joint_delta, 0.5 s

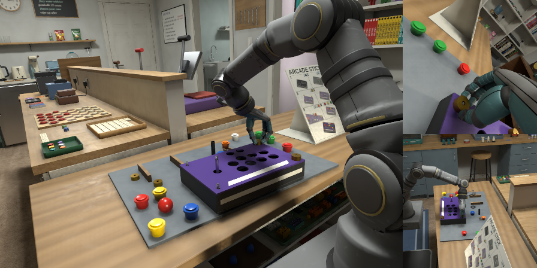R joints 20 30 18 89 -46 76 118, 497 -144 79, 0 0 -100, -26 -97 0, 13, tips 8 26 104, 21 54 105, 4 50 104. Torso joints 447. Base. Camera -63 377 358, 83 -47 -31, -51 -86 -6

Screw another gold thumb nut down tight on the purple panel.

R497509499484501509500506t500496500i500503500m500502500 B500500500
